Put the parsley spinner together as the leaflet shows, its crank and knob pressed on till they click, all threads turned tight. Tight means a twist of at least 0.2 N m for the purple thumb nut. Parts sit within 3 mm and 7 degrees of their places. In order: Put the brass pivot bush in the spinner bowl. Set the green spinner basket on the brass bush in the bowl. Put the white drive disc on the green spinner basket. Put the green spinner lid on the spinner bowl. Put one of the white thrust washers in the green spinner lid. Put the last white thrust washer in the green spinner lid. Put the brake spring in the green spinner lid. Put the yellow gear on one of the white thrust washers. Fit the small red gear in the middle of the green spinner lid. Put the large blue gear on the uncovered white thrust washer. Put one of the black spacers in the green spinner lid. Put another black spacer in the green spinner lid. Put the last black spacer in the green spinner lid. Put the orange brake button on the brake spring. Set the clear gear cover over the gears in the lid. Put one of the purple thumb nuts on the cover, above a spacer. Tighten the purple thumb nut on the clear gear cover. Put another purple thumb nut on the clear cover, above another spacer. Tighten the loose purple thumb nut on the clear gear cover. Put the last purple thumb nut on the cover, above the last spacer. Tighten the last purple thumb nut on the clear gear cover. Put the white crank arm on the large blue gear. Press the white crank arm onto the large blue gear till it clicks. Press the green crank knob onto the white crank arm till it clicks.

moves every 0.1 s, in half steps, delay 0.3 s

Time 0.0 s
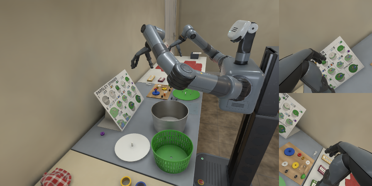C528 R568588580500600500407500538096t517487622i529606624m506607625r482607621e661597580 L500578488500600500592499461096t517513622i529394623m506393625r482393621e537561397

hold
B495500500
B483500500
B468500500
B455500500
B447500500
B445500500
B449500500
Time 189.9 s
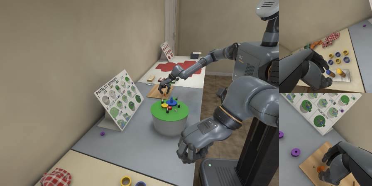C528 R543656538501600499401501517026t517526623i525568624m506568624r487540567e651591565 L532594326501600501599499512023t516473624i525433625m506433625r487460566e643544318

hold
Rt500502500i500498500m500498500
Rt500505500i500496500m500496500
hold
Rt500504500i500496500m500496500
Rt500504500i500496500m500496500
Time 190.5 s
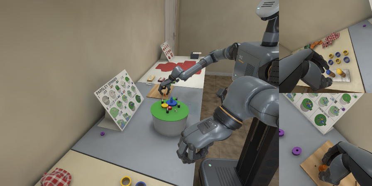C528 R543659538501600499401501517026t517526623i525568624m506568624r487540567e651592564 L532594326501600501599499512023t516473624i525433625m506433625r487460566e643544318

Ri500496500m500496500
Rt500504500i500496500m500496500
Rt500504500i500496500m500496500
Rt500504500i500496500m500496500
Rt500499500i500501500m500496500
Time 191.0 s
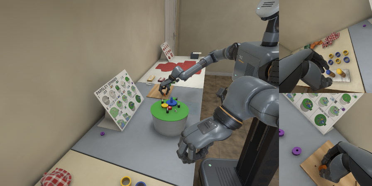C528 R543659538501600499401501517012t517533623i525561624m506561624r487540567e651592564 L532594326501600501599499512023t516473624i525433625m506433625r487460566e643544318

Ri500501500m500495500
Rt501504499i500497499m500500499
Rt501511498i500494499m500499499r500500498
Rt501510498m500500499r500500497
Rt501509497m500498499r500500497
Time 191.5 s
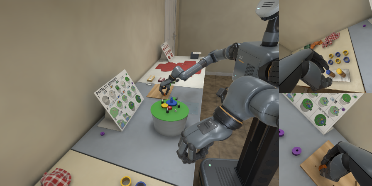C528 R543659538501600499401501517008t517533624i525560625m506555625r487540567e651592564 L532594326501600501599499512023t516473624i525433625m506433625r487460566e643544318

Ri499494498r500500497
Rr500500497
Ri499493498r500500497
Rr500500497
R500496500
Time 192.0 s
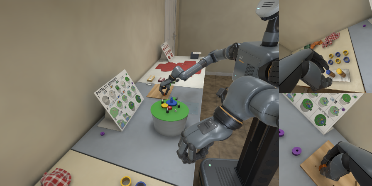C528 R543659538500600499401501517004t517537623i525559625m506556624r487540564e651592564 L532594326501600501599499512023t516473624i525433625m506433625r487460566e643544318

R500480496r500501497e498484505
R499460487e496474509
R500448461500496500500
R500448435500492500500r500501499
R501448418500490500500
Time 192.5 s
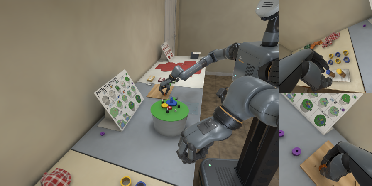C528 R543657538501600499401501517004t516536623i525559625m506556624r487541559e651591565 L532594326501600501599499512023t516473624i525433625m506433625r487460566e643544318

R501448409500490500500t502509497i499493497m500497499r500501499
R500448406500490500500t502511497i499492497r500501499
R500448406500490500500t502512497
R500450406501490498500t502512496i499492497m500497498
R500448406501490498500
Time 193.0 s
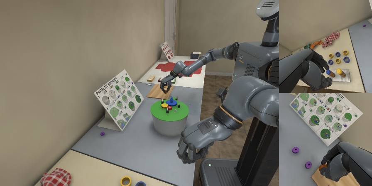C528 R543643520500600500401500510004t516536623i525559625m506556624r487542557e646590565 L532594326501600501599499512023t516473624i525433625m506433625r487460566e643544318

R500448406498490499500i499491497
R501448404498490499500e430508469
R501448404500490500500
R499448408500488500500
R500448406498488499500
